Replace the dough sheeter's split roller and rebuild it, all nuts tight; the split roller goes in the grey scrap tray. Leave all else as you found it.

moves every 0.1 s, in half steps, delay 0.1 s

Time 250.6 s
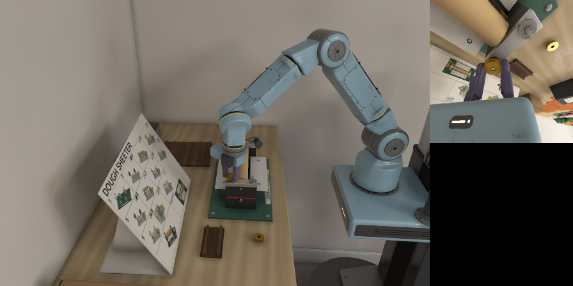C530 R511666481501600499569499427027e577572508

R487498496501612501500
R486498501501610501500
R486498503503610500500
R487498505503612500500
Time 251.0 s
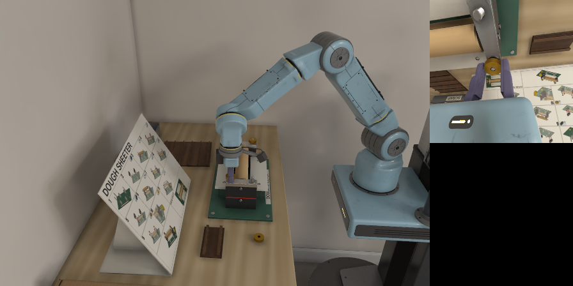C530 R509666480500600499490499401027e577573501

R488498508503610500500
R491498510503610500500
R492498512503612500500
R494498513503612500500
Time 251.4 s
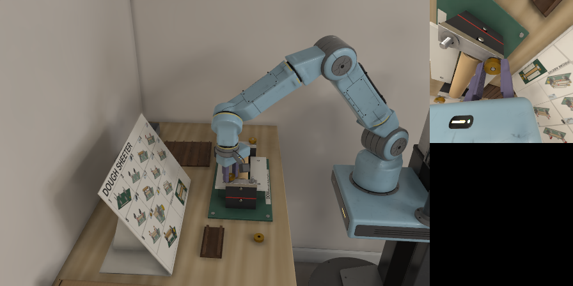C530 R506666481500600499418499442027e578575494

R498498514501610499500
R501496514501610499500
R502496513501610499500
R505496513501610499500
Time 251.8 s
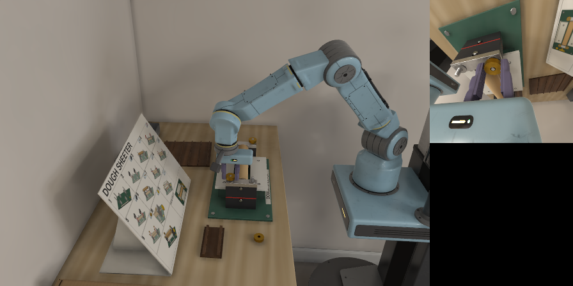C530 R506666484500600499403500523027e579576487

R508496510501610499500
R510496509500612497500
R510496507499610499500
R513496504499612499500
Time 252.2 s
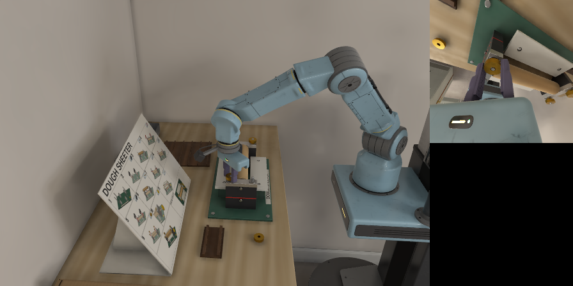C530 R508666486500600500453500588027e581578480

R513496501500610500500
R513496498500614500500
R508496497499584499500
R504496498499536499500
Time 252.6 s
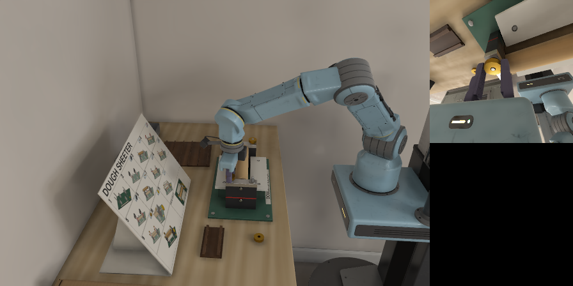C530 R510666487500600500533500595027e584582470

hold
hold
R502496504500500500511
R502496507500492500500e500500500
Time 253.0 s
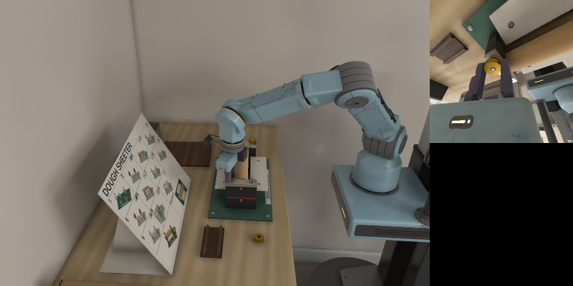C530 R510666487500600500540500592027e584584467

R496498507499450499500
R487502505500404500500
R483500504500386500500
R481500497500382500500
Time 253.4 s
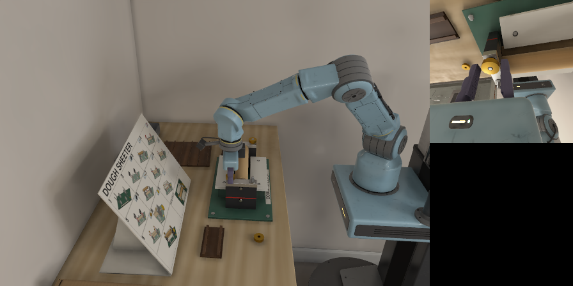C530 R509666488500600500493500600038e583581472

R483500492500382500500
R485498489500382500500
R489500485500384500500
R491500483500384500500
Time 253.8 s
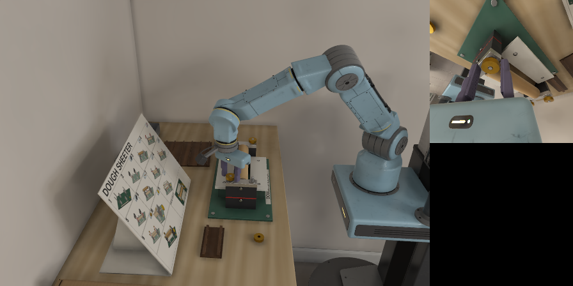C530 R505666486500600500417500556038e580578482

R495500482499382499500
R499500483499384499500
R505500483500384500500
R508500483500382500500
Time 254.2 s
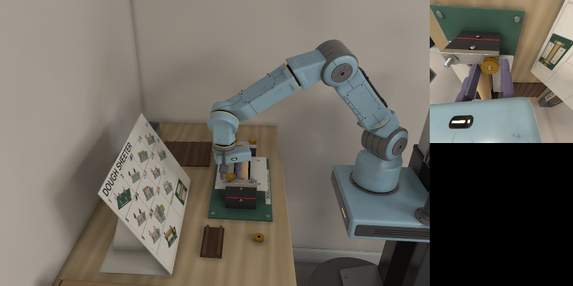C530 R505666482500600500404500471038e577576489

R511502485500380500500
R512502490500384500500
R518500492500382500500
R520500496501386499500
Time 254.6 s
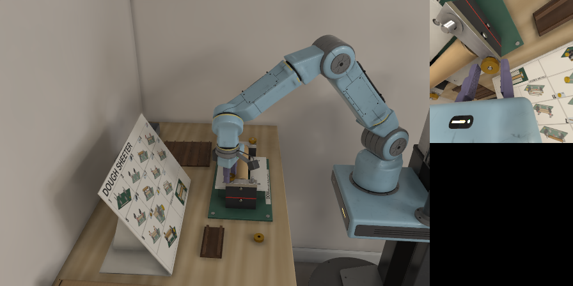C530 R507666479500600500464500407038e577574496

R518500501501382499500
R519500503499382499500
R516500509499386499500
R515500511500388500500
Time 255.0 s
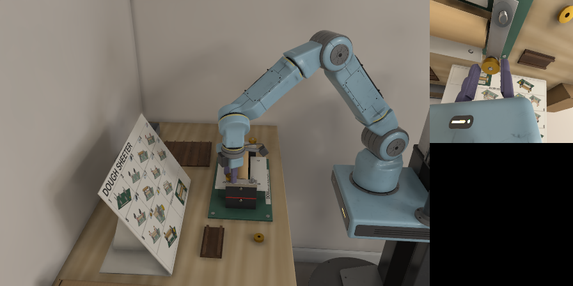C530 R511666479500600500550500413038e577572504

R510500512500388500500
R509500517500388500500
R505502518500390497500
R501500517500392497500
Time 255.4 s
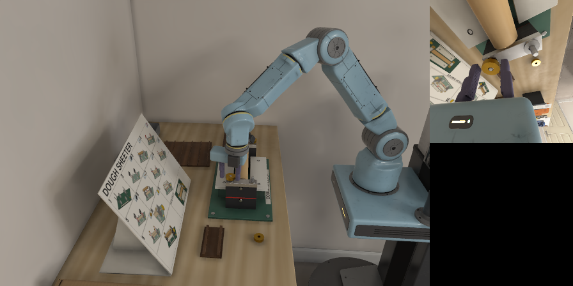C530 R514666482500600500598500480038e577571512

R496500516499390499500
R496502516499394499500
R492502515500396500500
R489500512500398500500
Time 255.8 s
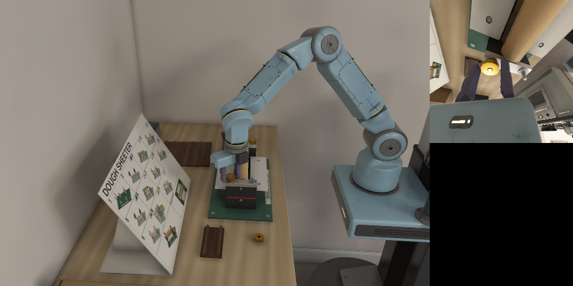C530 R513666486500600500581500559038e575573520

R488500508499408499481
R489500501500446497500
R494500495500494500500
R504500493501548501500
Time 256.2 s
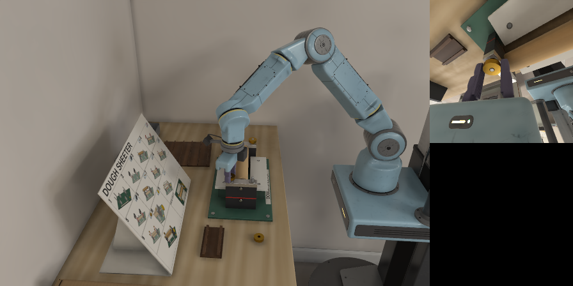C530 R510666486500600500541500591027e572575525

R510500492501590501500
R508500491501606501500
R507500490501608501500
R505498488500608503500
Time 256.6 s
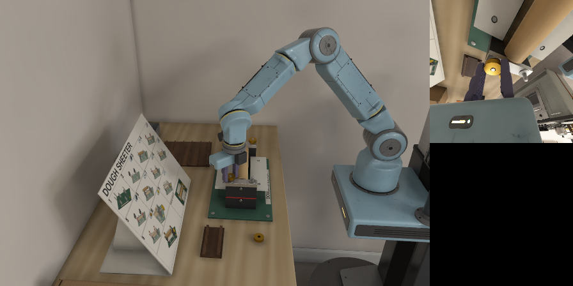C530 R512666485501600500588500548027e574573520

R502498489500608503500
R498498487501608501500
R495498487501608501500
R494498489500610503500
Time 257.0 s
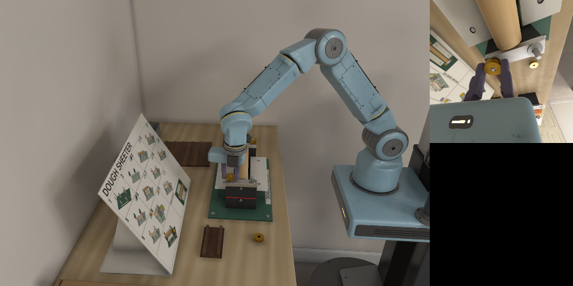C530 R512666482501600500595499468027e576572513

R490498491501612501500
R488498492501612501500
R486498495501612501500
R486498498503614503500
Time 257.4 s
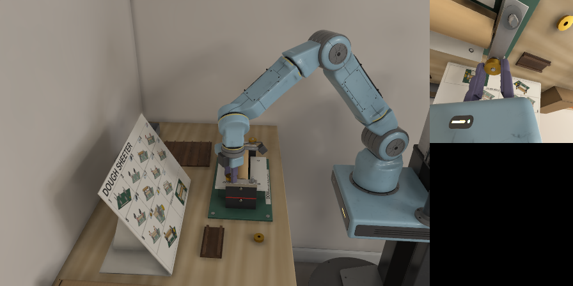C530 R511666480501600499539499408027e577572505

R486498501503616503500
R485496505501616501500
R486496506503618500500
R488496510503616500500
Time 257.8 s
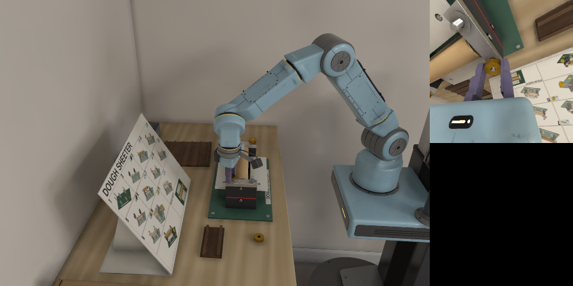C530 R508666480500600499454499411027e577574498

R489496512503618500500
R492496515503618500500
R496496516503618500500
R499496516501616499500
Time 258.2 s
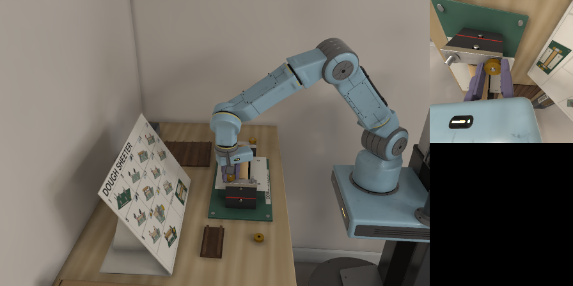C530 R506666482500600499402500483027e578576491

R502496515501616499500
R506496514501616499500
R509496511501618499500
R512496511501620499500
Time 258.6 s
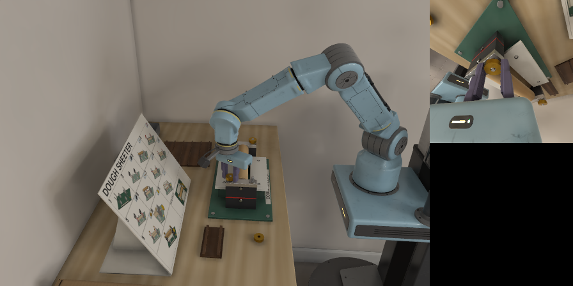C530 R506666485500600500424500565027e580577483

R513496506500616500500
R516496504500618500500e515520448
R516496501500618500500
R514496497500602500500
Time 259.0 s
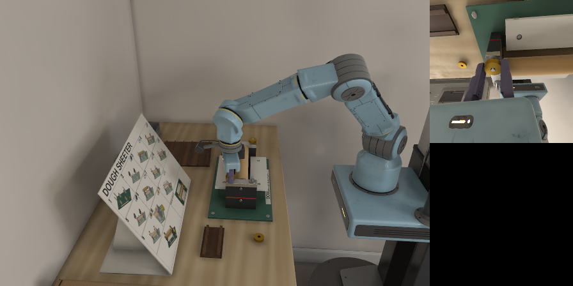C530 R509667487500600500503500600027e583581473

R508496497500560500500
hold
hold
R503496503499498499511
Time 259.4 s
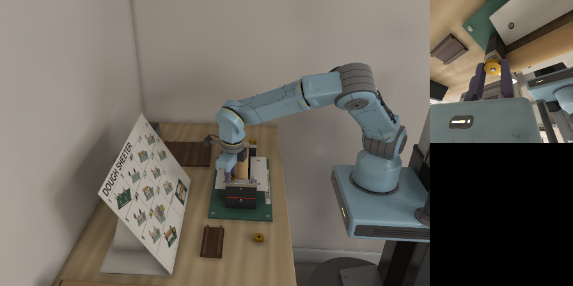C530 R510667487500600500540500592027e584584467

R505496507499490499500e500500500
R498496509500450500500
R486502503500406500500
R482502502500386500500
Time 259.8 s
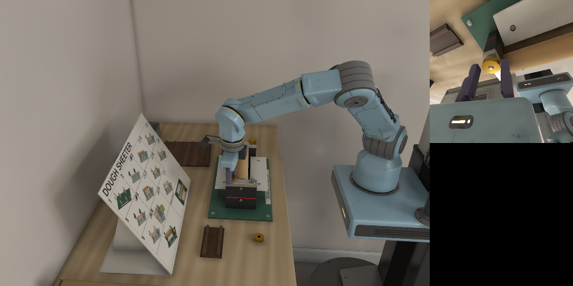C530 R510666487500600500514500599038e584583468

R483500498500384500500
R483500492500382500500
R484500491500382500500
R488500486500382500500
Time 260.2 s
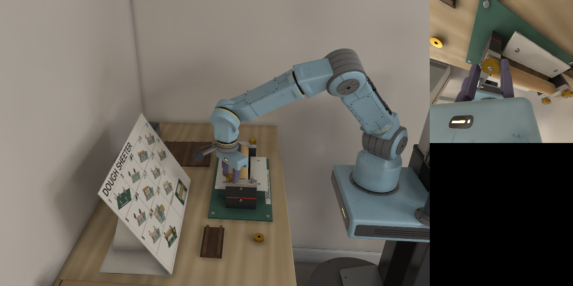C530 R506666487500600500432500574038e580579479

R491500483500382500500
R495500482500382500500
R501500482499384499500
R505500483499382499500
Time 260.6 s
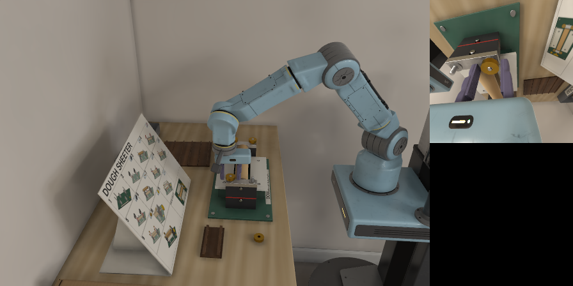C530 R504666483500600500400500493038e578577486

R506500484500382500500
R511500485500384500500
R515500487500382500500
R518500492500382500500
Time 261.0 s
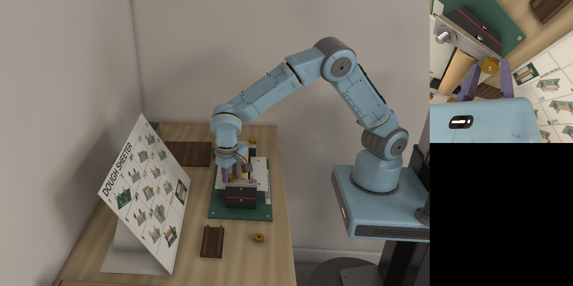C530 R506666479500600500443500417038e577575494

R520500496500382500500
R518500501501386499500
R517500505501382499500
R515500508499384499500
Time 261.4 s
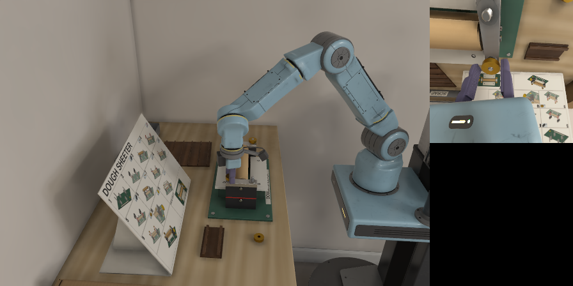C530 R510666479500600500530500405038e577573501

R515500511499390499500
R512500514500390500500
R511500515500388500500
R505502518500390497500
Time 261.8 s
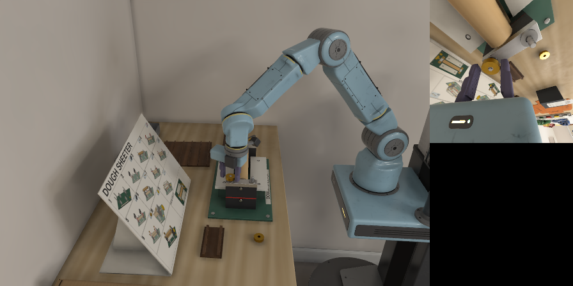C530 R513666481500600500592500461038e577571509

R501502517500394497500
R496502516500392500500
R494500516500394500500
R492500515499396499500
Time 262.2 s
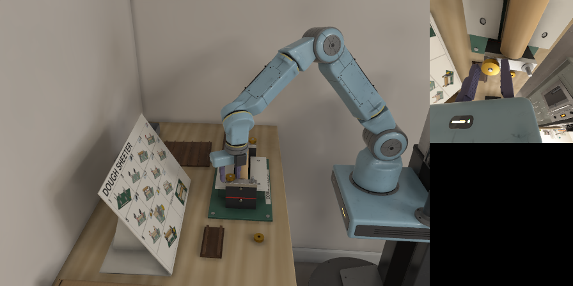C530 R513666485500600500591500541038e576572517

R489500512499398499500
R489500509500406497481
R490500499501446499500
R494500495500494500500
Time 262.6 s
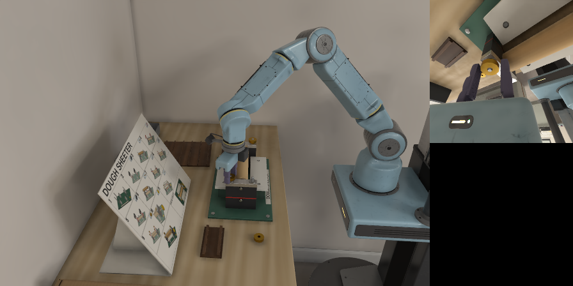C530 R511666487501600500542500591032e573575524

R504500493499548501500
R508500494499590501500
R508500491500606500500
R507500490501610501500
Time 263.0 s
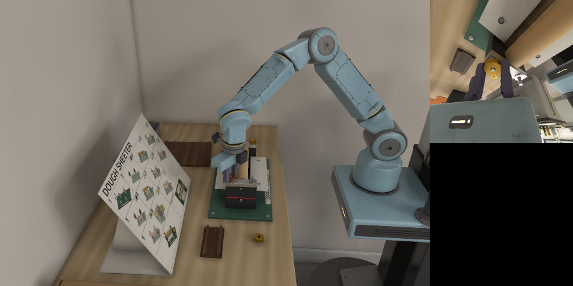C530 R512666485500600500576500565027e573574522

R504500490501608501500
R502498489501608501500
R499498489501610501500
R497498489501608501500
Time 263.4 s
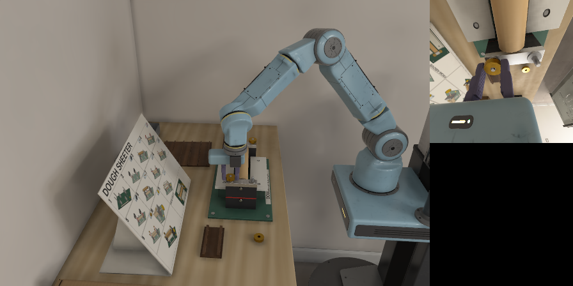C530 R513666483501600500599499488027e576572514

R494498489501610501500
R490498491501612501500
R488498492503614503500
R487498496503612503500
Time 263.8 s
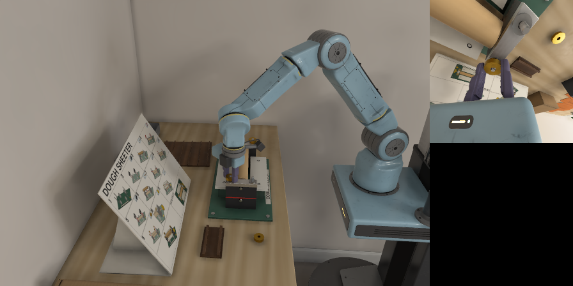C530 R511666480501600499557499418027e577572507

R486498498501612501500
R486498501501614501500
R486498503501618501500
R488496508503616500500
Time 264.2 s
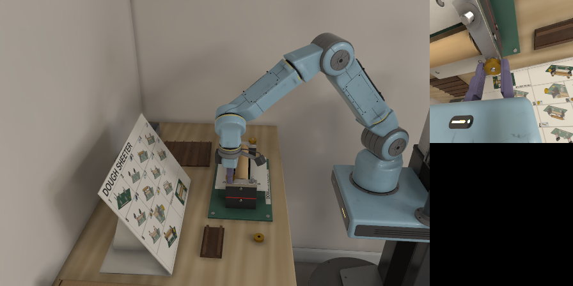C530 R508667480501600499474499403027e577573499

R488496510503620500500
R491496513503618500500
R494496513503616500500
R496496516503618500500
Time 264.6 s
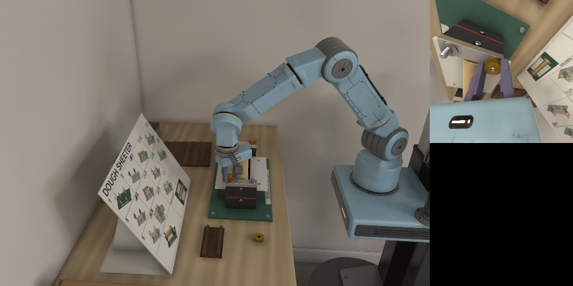C530 R506667482500600499408500461027e578575492

R501496514501616499500
R503496514501618499500e509512457
R505496513501610499500
R506496508501592499500
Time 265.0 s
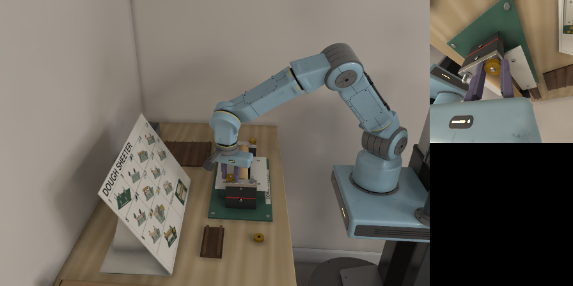C530 R506667485500600500412500547027e579577484

R507496507500576500500
R507496504500570500500
R507496504500568500500
R509496502499568499500
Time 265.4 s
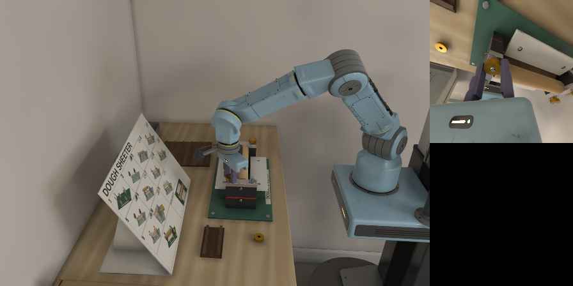C530 R507667486500600500453500588027e581580477

R509496502499568499500
R508496500500568500500
R510496498500568500500
R508496497500570500500
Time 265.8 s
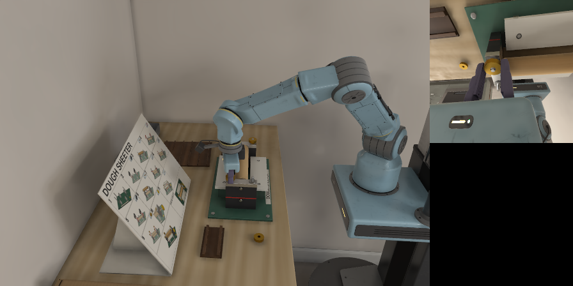C530 R509667487500600500503500600027e583582471

R508496497499564499500e507524463
R500500500500488500500e500496506
hold
hold
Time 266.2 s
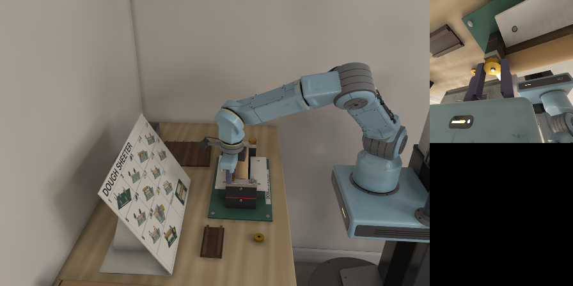C530 R510667487500600500520500598027e584584467

hold
hold
R501500499500514500500
R504500498500530500500
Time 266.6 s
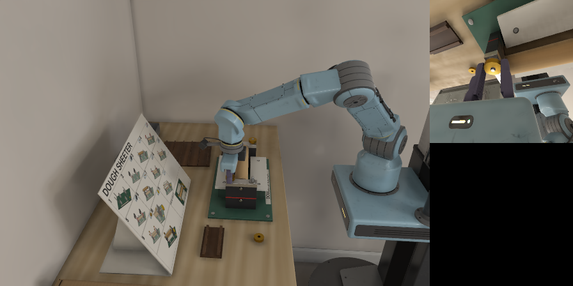C530 R510667487500600500519500598027e583583469

R504500498500526500500
R501500499500514500500
hold
hold
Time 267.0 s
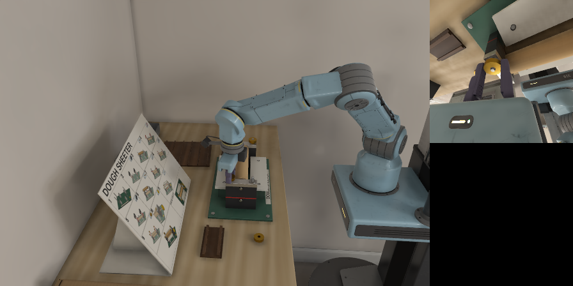C530 R510667487500600501532500595027e584585467

R501500499500504500513
hold
hold
hold
hold
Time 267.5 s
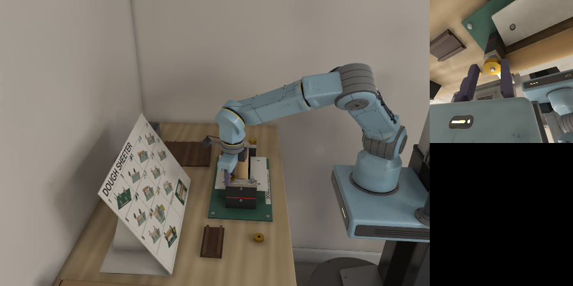C530 R510667487500600501533500594040e584585466

hold
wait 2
R497474503500474500500
R495452506500444500500
R497450494499418499500
